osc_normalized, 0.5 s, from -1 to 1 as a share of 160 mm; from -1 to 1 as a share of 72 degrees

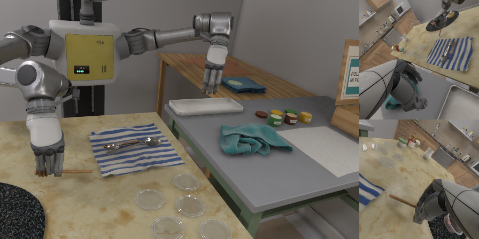R 824 -243 803, 0 1 -100, 100 -3 0, 0, tips 18 43 122, 19 59 123, 7 47 73, -10 44 65. L 671 289 940, -7 5 -100, -81 57 9, 48, tips 13 -19 134, 25 -82 135, 7 -83 135, -11 -83 132. Base. Camera 1417 -285 1245, -76 48 -44, 48 87 13

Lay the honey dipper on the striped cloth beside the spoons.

[-0.253, 0.498, 0.170, -0.003, -0.002, -0.016, 1.00, 0.000, 0.013, -0.007, 0.000, -0.006, -0.003, 0.001, 0.007, -0.026, 0.000, 0.009, -0.014, 0.000, 0.000, 0.000, 0.000, 0.000, 0.000, 0.07, 0.000, 0.000, 0.000, 0.000, 0.000, 0.000, 0.000, 0.000, 0.000, 0.000, 0.000, 0.000, 0.000, 0.000, 0.000]
